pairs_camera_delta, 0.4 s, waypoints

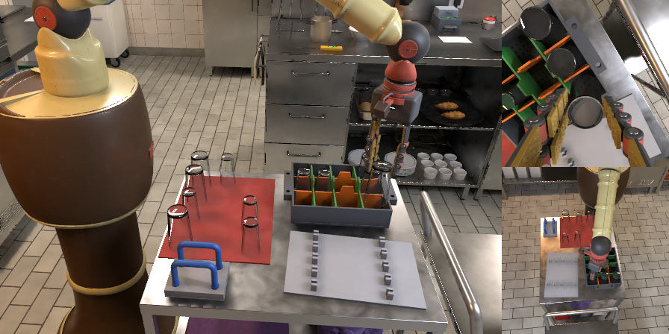R 305 -9 1005, 0 84 54, 82 31 -48, 44. Base. Camera 699, 0 -84 -54

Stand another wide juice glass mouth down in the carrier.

position x=-1 y=+27 z=+17 rotation rx=+0.0 ry=+0.0 rz=+0.1 grip=-10
